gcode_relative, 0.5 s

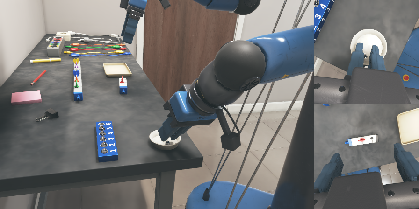R 485 -214 915, 27 2 -96, 7 -100 0, 94. L 390 154 774, 35 -47 -81, -90 -42 -15, 15. Camera 478 622 1049, -11 -91 -40, -99 10 6

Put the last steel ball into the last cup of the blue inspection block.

T2 G91 G1 X1.7 Y0.4 Z-7.8 A0.0 B-0.2 C0.0 S14.8
